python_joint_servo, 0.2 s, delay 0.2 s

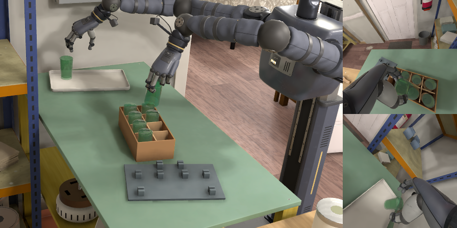R joints 79 66 -71 61 69 -57 -3, 632 -613 967, 1 -25 -97, 100 -8 3, 63, tips 15 7 125, 23 86 126, 7 85 125, -10 40 66, -21 39 60. L joints 113 -1 -108 76 91 -75 115, 573 -108 1019, -7 -33 -94, -82 -51 24, 40, tips 14 -18 124, 24 -73 125, 6 -73 125, -10 -43 56, -22 -42 51. Torso joints 651. Base. Camera 1432 1296 1771, -49 -74 -46, -85 51 9
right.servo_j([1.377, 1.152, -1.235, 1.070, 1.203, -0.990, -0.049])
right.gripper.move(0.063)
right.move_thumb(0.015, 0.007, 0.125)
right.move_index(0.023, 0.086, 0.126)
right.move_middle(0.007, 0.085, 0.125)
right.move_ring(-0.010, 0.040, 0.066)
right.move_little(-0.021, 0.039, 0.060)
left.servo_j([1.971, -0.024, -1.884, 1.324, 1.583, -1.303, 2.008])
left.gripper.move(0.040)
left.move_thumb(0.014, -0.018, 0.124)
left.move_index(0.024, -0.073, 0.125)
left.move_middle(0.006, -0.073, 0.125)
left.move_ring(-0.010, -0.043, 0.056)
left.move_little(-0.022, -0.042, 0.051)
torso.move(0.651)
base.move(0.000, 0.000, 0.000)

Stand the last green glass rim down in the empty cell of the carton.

right.servo_j([1.358, 1.047, -1.285, 0.829, 1.105, -0.804, -0.327])
right.move_middle(0.007, 0.086, 0.125)
left.servo_j([1.894, -0.112, -1.834, 1.256, 1.405, -1.618, 2.016])
left.gripper.move(0.026)
left.move_thumb(0.017, -0.038, 0.120)
left.move_index(0.023, -0.062, 0.123)
left.move_middle(0.006, -0.064, 0.122)
left.move_ring(-0.010, -0.044, 0.055)
left.move_little(-0.021, -0.041, 0.051)
